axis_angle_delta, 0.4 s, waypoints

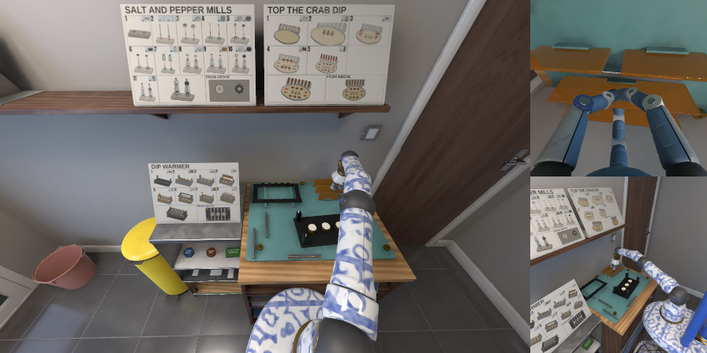R 737 -264 59, 26 -10 -96, 48 88 4, 1, tips 0 -7 146, 6 2 146, -11 6 147. Base. Camera 24 149 755, 76 -1 -65, -2 -100 0

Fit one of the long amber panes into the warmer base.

position: 0.1 0.0 1.0; rotation: -0.64 -0.29 0.71 0.8; gripper: 1.6; thumb: 0.0 1.9 -1.2; index: -2.3 -1.2 -1.8; middle: 2.5 -1.5 -1.9
base: 0.0 0.0 0.1
